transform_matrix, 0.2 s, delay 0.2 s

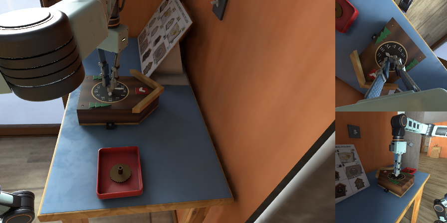R 499 239 109, -1 -1 -100, -77 63 0, 15. Camera 426 -377 540, 32 68 -66, 94 -32 13
matrix: -0.633 -0.774 -0.007 0.499 -0.774 0.633 -0.008 0.239 0.011 0.000 -1.000 0.109; gripper: 0.015

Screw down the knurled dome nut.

matrix: -1.000 0.020 -0.001 0.500 0.020 1.000 -0.006 0.242 0.001 -0.007 -1.000 0.109; gripper: 0.000
